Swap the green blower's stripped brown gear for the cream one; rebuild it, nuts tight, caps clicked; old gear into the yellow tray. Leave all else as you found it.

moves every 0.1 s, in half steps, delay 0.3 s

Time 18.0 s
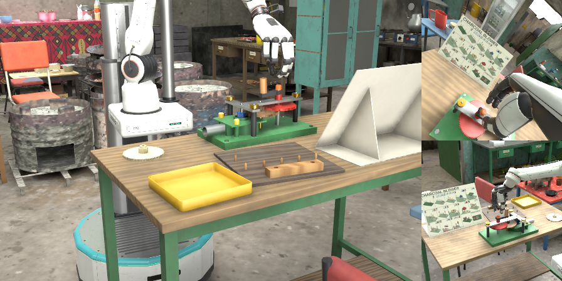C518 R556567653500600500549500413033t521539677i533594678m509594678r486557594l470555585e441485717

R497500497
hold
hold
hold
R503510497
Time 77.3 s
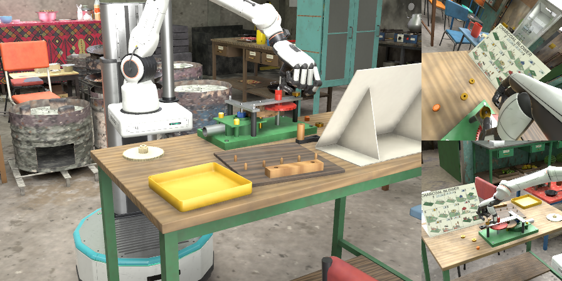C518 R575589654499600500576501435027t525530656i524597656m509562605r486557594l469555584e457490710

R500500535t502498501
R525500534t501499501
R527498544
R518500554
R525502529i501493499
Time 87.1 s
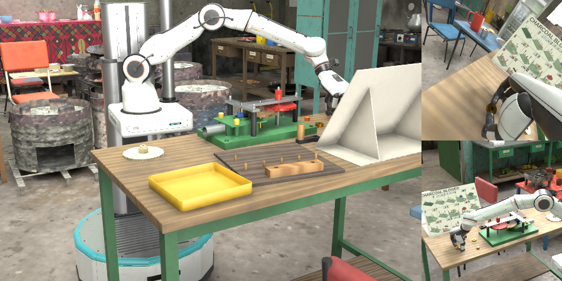C518 R622620685500600501558501419012t525542655i525587657m509564589r485561580l469560572e500524717

R497496500t500505499i500496499
Rr500501499l500500499
Rm500500499
hold
hold
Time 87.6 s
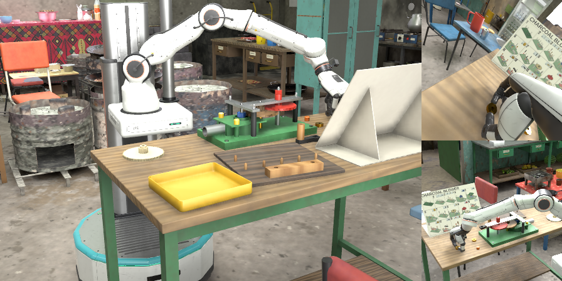C518 R622620685500600501558500419012t525542654i525587656m509563592r485560582l469558575e500524717

hold
R497500500t500502499i500498499
Rt500500499i500499500
Rt500499500i500501500
R497498500t500499500i500502500
R497496500t500498500i500503500
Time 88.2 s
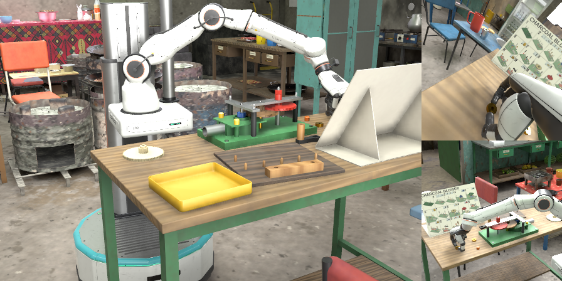C518 R622620685500600501558501419012t525542654i525588656m509563591r486561581l469558573e500524717

R497492500t500497500i500503500
R499474501t499494500i499508500m500499506r500499502l500499502
R499456501t499497500m500500508l501496504
R499450501i499504500m500500509r501496506l501498507
R497460500m500500508r500498509l501500505
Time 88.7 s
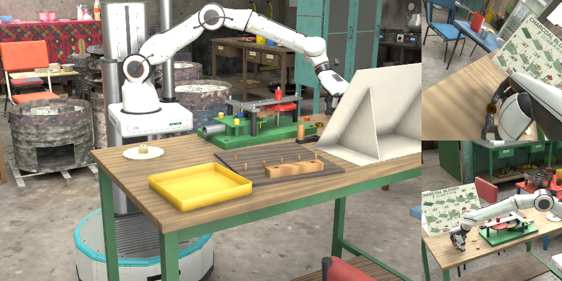C518 R622619685500600501558501419017t525538654i525591656m509563591r486561581l469558574e500524717

R497478500m500499506l501500504
Rr499501505l501500502
Rr500500503l500500502
Rm500500501l500500503
hold
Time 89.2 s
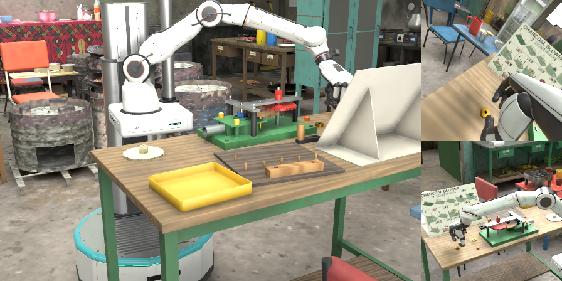C518 R622610685500600501558501419022t524536654i524597656m509562604r486557591l469556581e498521717

Rt500497506i500506508m499500507
Rt500484517i501522519m498502529
Rt501465521i506539520m498531558l501500500
Rt501459514i506539510m500577561
Rt498467503i508521502m502573538
Ri505507500m502548512
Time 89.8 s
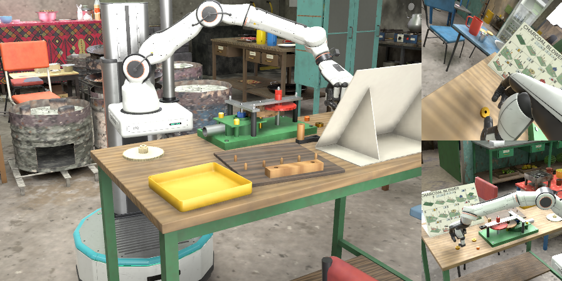C518 R622610685500600501558501419032t524530663i523607667m508560617r486557594l469555584e498521717

Ri503505499m501521500
Ri501504499
hold
hold
hold
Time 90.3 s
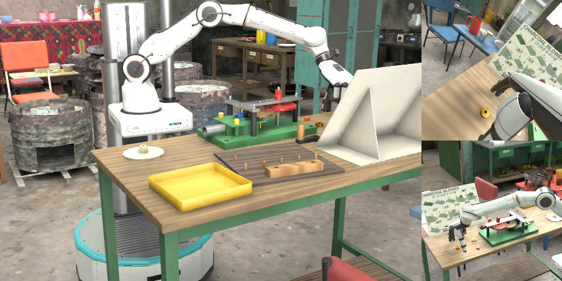C518 R622610685500600501558501419136t522485675i533646678m509644679r486557594l470556584e498521717

R481488491t499510501i500495501m500495500
R462480482500502500500t499516501i500490501m500489500
R444468470t499516501i500487500m500488500
R429464465500502500500t500513500i500489500m500488500
R420460459500504500500t500513500i500489500m500488500
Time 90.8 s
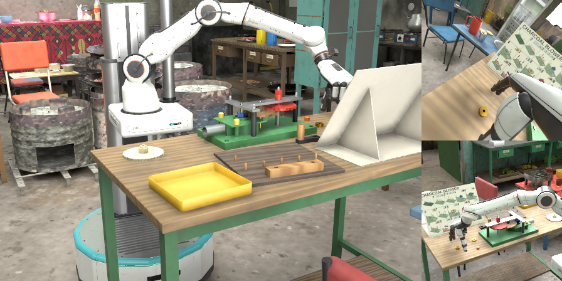C518 R619609683500600500558500418133t522491676i533645678m509646678r486557594l470556584e497520717

R418460457499504501500t500514500i500488500m500488500
R416458455500504503500t500514500i500489500m500488500
R416458455500504503500t500511500i500489500m500488500
R415458454500504503500t500509500i500488500m500488500
R416460455500504503500t500507500i500488500m500488500
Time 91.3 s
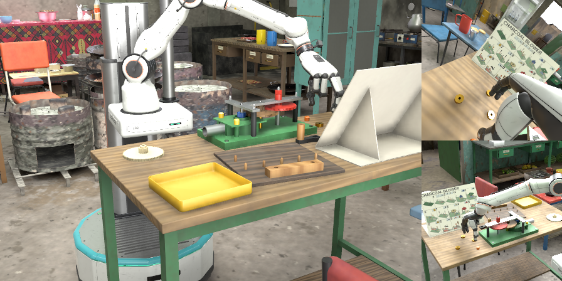C518 R600599673501600500556499417088t521515677i533624678m509625678r486557594l470556584e481504714

R416458455t500501500i500490500m500495500
R415460457500504503500t500501500i500495500m500495500
R413458456t500498500i501500500m500499500
R415460454500504503500t500504500i500499500m500497500r500500499l500500499
R415460454500504503500t500501500i500499500m500498500r499500500l500500501
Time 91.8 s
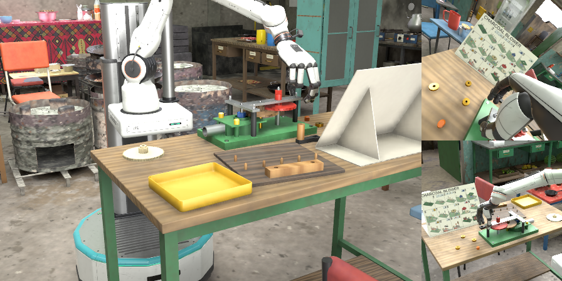C518 R577588661501600500553500415061t521525677i533606678m509609678r486557594l470556584e462492713

R415462454500504503500t500502500i500498500r499500500l501500500
R419464458t501506499i500496499m500496499r500500498l501500498
R431472463499502501500t500501500i501500500m500499500r501500500l501500500
R444480470499504501500i500501500l500500501
R459490479
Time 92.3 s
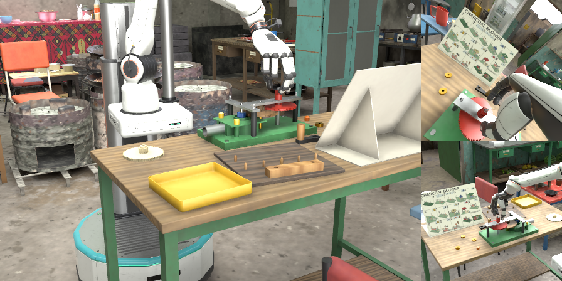C518 R554578649501600500550500414056t521527677i534605678m509606678r485557594l470556584e443486715

R478494488m500501500
R493498496500500503500t500499500
hold
hold
hold
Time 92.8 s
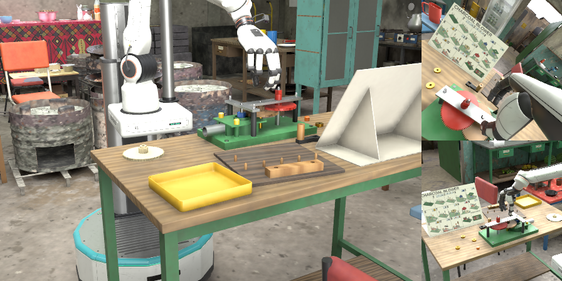C518 R543575643501600500549500413055t521528677i534605678m509605678r486557594l470555585e435484718

hold
R499516501
R497534503t500503500i500497500m500497500
R496552502t500505500i500495500m500495500
R497554500
R497548500t500504500i500495500m500495500
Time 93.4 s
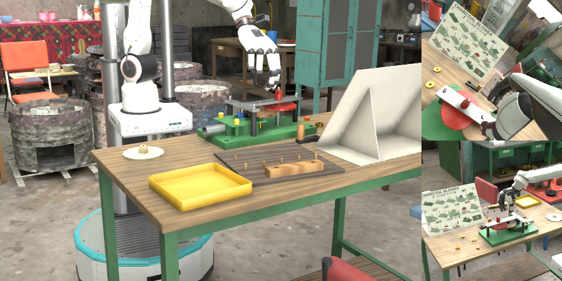C518 R543576643500600500549500413056t521528677i534605678m509605678r486557594l470555585e435484718

R497532500t500504500i500495500m500495500
R497514500i500495500m500495500
Rt500504500i500495500m500495500
Rt500504500i500495500m500495500
Rt500501500i500499500m500499500
